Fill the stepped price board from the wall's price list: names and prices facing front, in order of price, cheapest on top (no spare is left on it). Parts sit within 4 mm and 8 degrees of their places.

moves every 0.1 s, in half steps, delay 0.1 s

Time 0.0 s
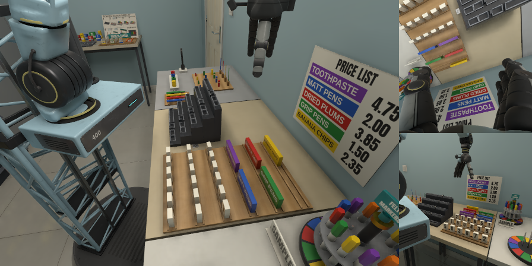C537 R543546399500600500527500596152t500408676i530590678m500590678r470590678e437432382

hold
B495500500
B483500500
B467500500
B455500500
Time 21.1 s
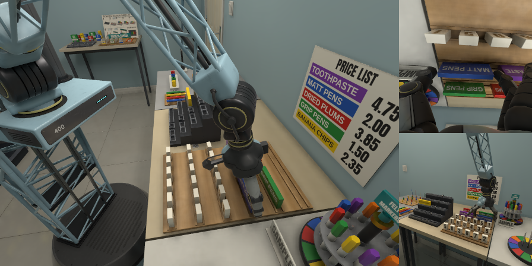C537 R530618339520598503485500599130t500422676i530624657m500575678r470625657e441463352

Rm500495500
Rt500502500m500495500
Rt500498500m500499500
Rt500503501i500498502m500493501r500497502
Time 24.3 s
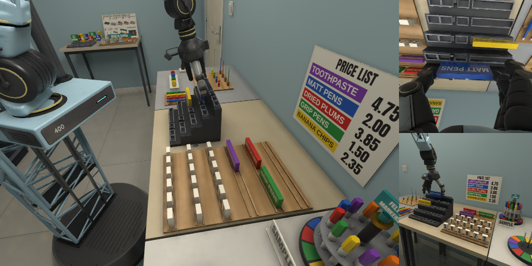C537 R497580441520598503485500599118t500427676i530595677m500569678r470594676e405433402

R487506579
R491504557
R494504533
R496500515
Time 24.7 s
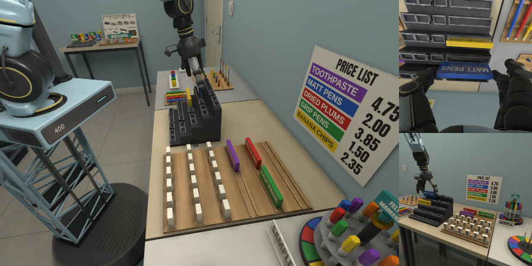C537 R494582456520598503485500599118t500427676i530595677m500569678r470594676e408435409

hold
hold
R501500498
hold
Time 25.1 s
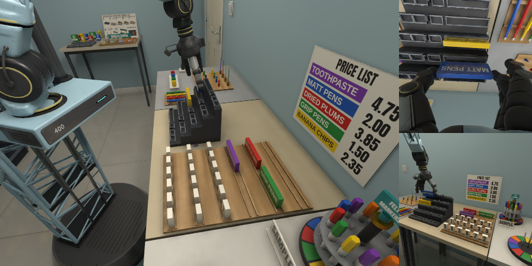C537 R494582457520598503485500599118t500427676i530595677m500569678r470594676e408435410

hold
hold
R500510500
R500518500
R500522500503500500500
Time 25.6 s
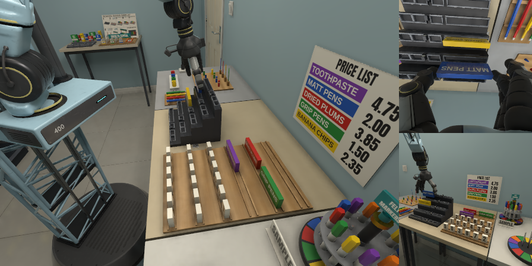C537 R494583457520598503485500599118t500427676i530595677m500569678r470594676e409435410

R498520499
R498516499
R500514500
R500512500
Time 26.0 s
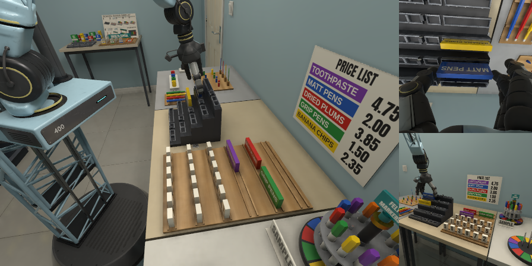C537 R494587457520598504485499599118t500427676i530595677m500569678r470594676e411436411

R498512499
R498510499
R500508500
hold
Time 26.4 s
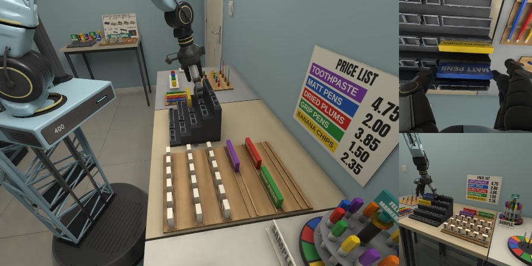C537 R494590457520598504485499599118t500427676i530595677m500569678r470594676e413437412

hold
hold
Rt500499501i500496501m500505500r500496502
Rt500500501m500506499
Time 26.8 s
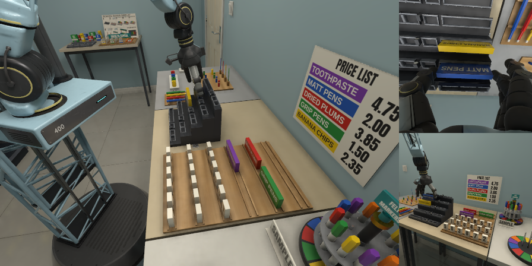C537 R494590457520598504485499599119t500427676i530595677m500569678r470594677e413437412

Rt500501501i500497501m500507499
Rt500501501m500506499
Rt500500501m500503500
Rt500498500
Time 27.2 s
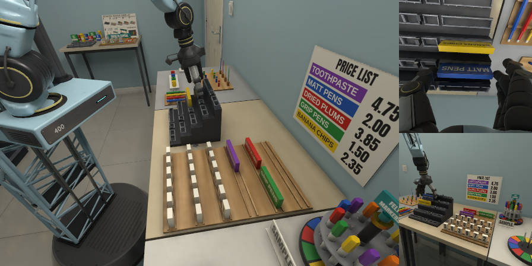C537 R494590457520598504485499599127t500426677i530591678m500577677r470591678e413437412

Rt500496499
Rt500496499m500501501
hold
Rt500497500
Rm500501500
hold
R500498500
R500486500
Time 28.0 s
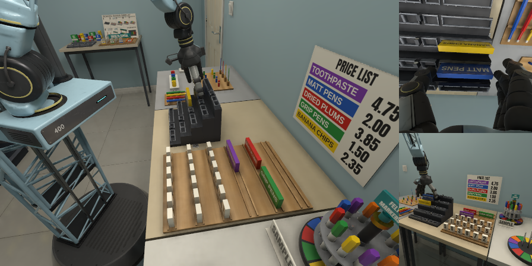C537 R494590457520598504485499599135t500420676i530591678m500578678r470591678e413437412

R501472496
R507452478
R516440457
R524448433
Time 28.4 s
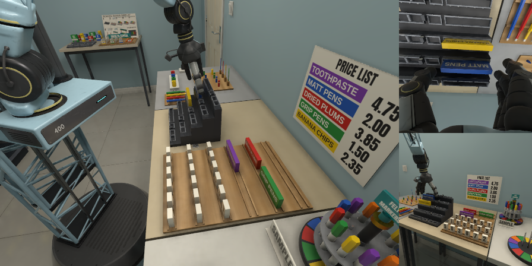C537 R495584455521598504485499599135t500420676i530591678m500578678r470591678e410435409

R533464412499502502500
R538480400
R539488398
R539494398
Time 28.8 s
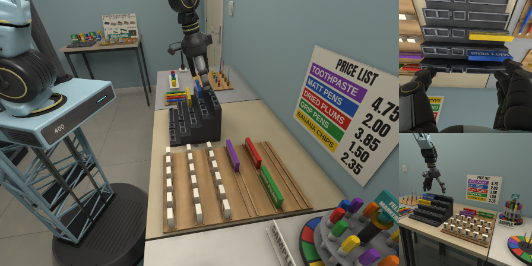C537 R502576438520598504485499599135t500420676i530591678m500578678r470591678e406433401

R540498397
R538500396
R537500397
R539500398498500499500
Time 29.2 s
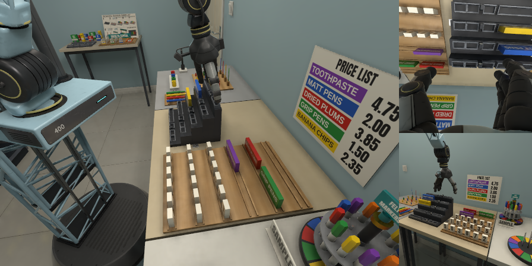C537 R510575415520598504485499599135t500420676i530591678m500578678r470591678e408434393

R539504398
R539512398
R536524401
R535544413
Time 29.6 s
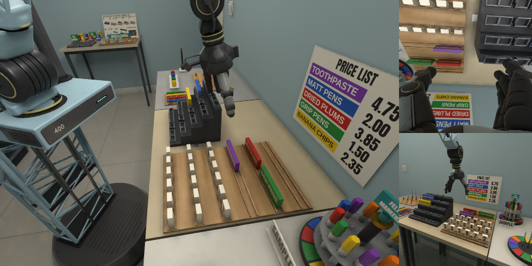C537 R518576393520598504485499599135t500420676i530591678m500578678r470591678e413437384

R529564427e552532469
R518586451
R507598478
R502596494
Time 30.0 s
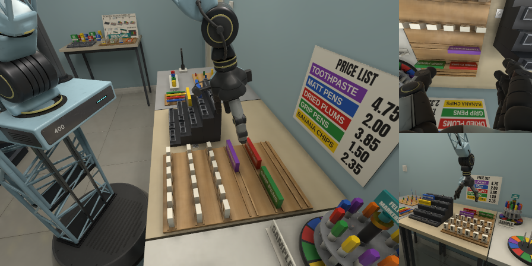C537 R524589377520598504485499599135t500420676i530591678m500578678r470590678e425444376

R500586500
R499562502498500499500
R499536502
R499514502
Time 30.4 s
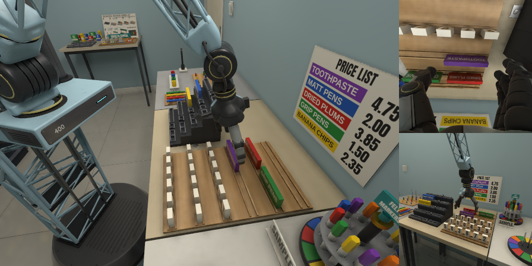C537 R525608376520598503485500599135t500420676i530591678m500578678r470590678e436451374

hold
hold
hold
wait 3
R498512499
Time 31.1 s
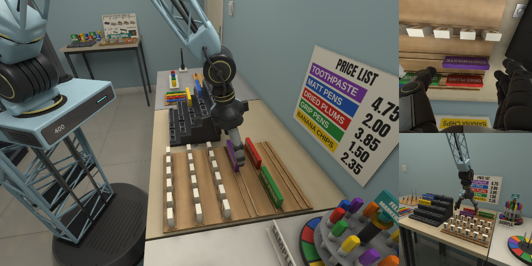C537 R525610376521598503485500599135t500420676i530591678m500578678r470590678e437452374

R498526499
R500534500
R500532500
R499524502
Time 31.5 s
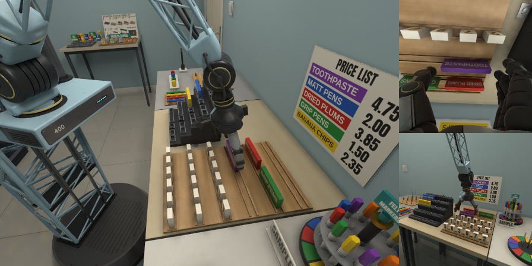C537 R525614376520598503485500599135t500420676i530591678m500578678r470590678e439455374

R500514500
R500506500
hold
hold
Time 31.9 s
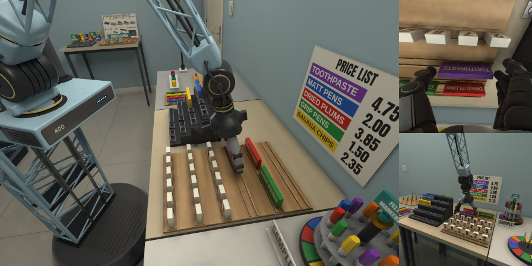C537 R525618376521598503485500599135t500420676i530591678m500578678r470590678e442457374

hold
Rt500504501m500492502
Rt500512503
Rm500492502
Rt500512503m500492501
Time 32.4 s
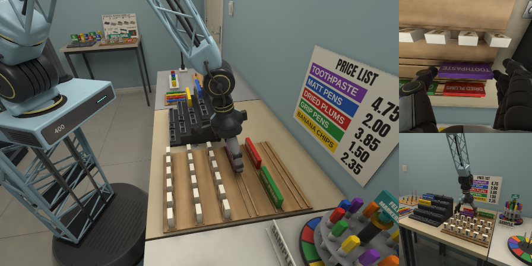C537 R525618376521598503485500599124t500426678i530591678m500573680r470590678e442457374

Rt500512502m500492501
Rt500512502
Rt500512502
Rt500512502
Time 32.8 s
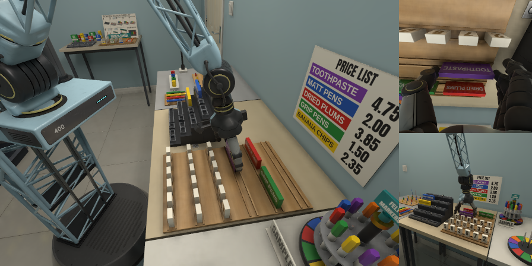C537 R525618376521598503485500599119t500431679i530591678m500573679r470590678e442456374

Rt500512502
Rt500512502
hold
hold
R499490502
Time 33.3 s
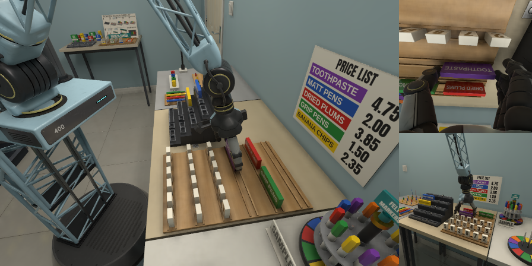C537 R525618376521598502485501599119t500433680i530591678m500576679r470590678e442456374

R500472500
R498442499
R498416499
R497400500e440454509
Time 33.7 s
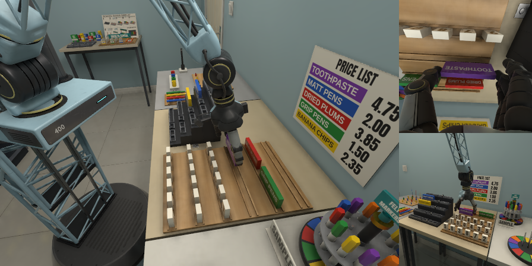C537 R524609376521598503485500599119t500434681i530591678m500577679r470590678e438453374

R492396504e435452515
R475404513e430452519
R453418524e424454522
R430444534e421456527
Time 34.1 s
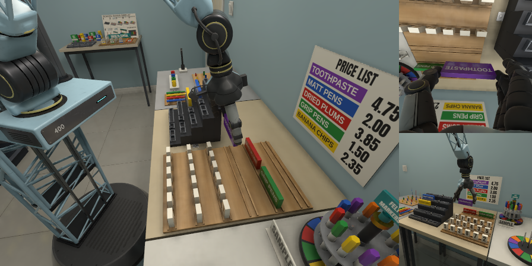C537 R521588378521598503485500599119t500434681i530591678m500577679r470590678e423442377

R413468544e423460531
R405488547e428466530
R405498547e434472530
R405504547
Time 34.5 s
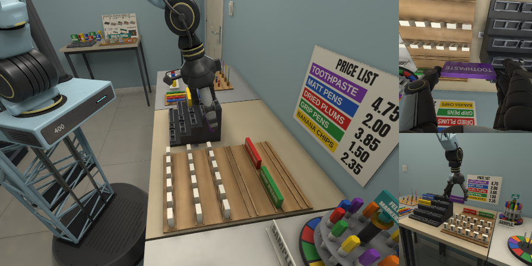C537 R502582388521598503485501599119t500434681i530591678m500577679r470590678e406434384

R403506549502498501500
R405510553
R410512557
R418518563
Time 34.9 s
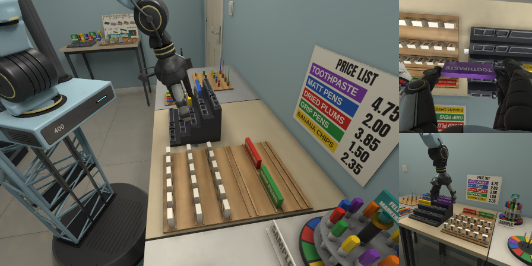C537 R481583399521598503484500599119t500434681i530591678m500577679r470590678e392429390

R426524572
R444534578
R459540582
R473544583e544510519
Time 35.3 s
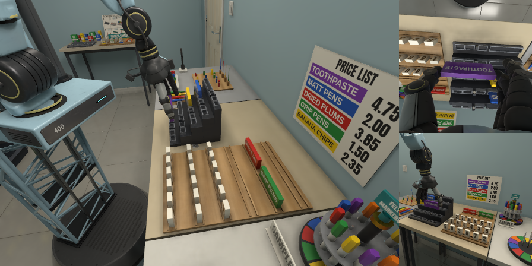C537 R467589415521598503485500599119t500434681i530591678m500577679r470590678e386427395

R483544583e556516519
R487544581500500500500e563518524
R487544581e563520534
R487544581e559522541
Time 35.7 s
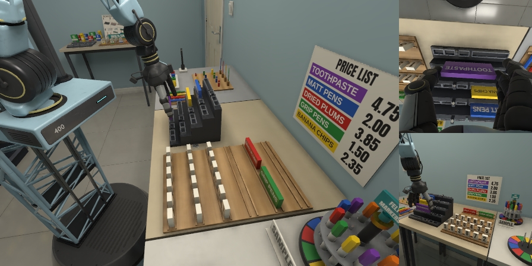C537 R463599433521598502484501599119t500434681i530591678m500577679r470590678e397430400

R488542577e554524545
R489536563e542522543
R491524544e522514537
R496512525e506508528
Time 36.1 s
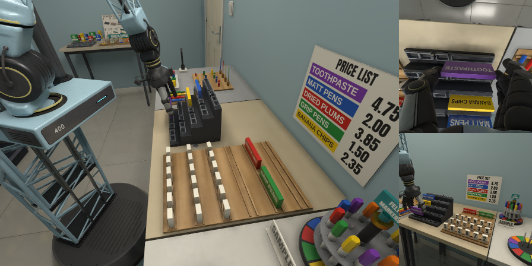C537 R460608448520598503484501599119t500434681i530591678m500577679r470590678e409435410

R498504509
hold
hold
hold
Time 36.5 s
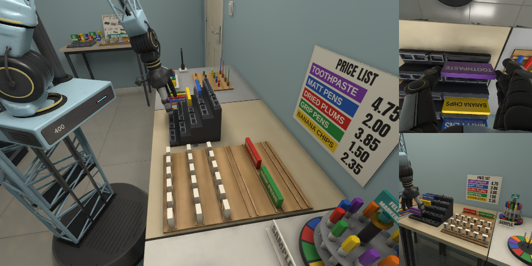C537 R460609450521598503484500599119t500434681i530591678m500577679r470590678e410436414

hold
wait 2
R500508500
R500518500500498500500
R500520500
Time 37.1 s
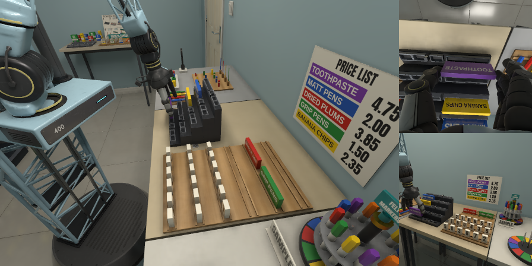C537 R460610450521598503484500599119t500434681i530591678m500577679r470590678e410437414

R500518500
R500516500
R500512500
R500510500
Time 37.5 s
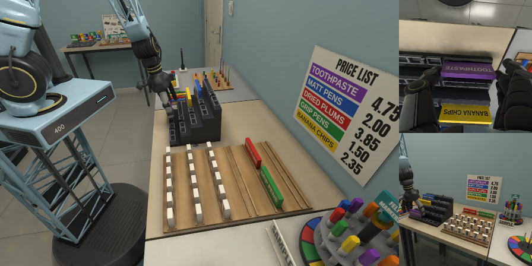C537 R460614450520598503483500599119t500434681i530591678m500577679r470590678e413439419

R501512498
R500514500
R500514500
hold
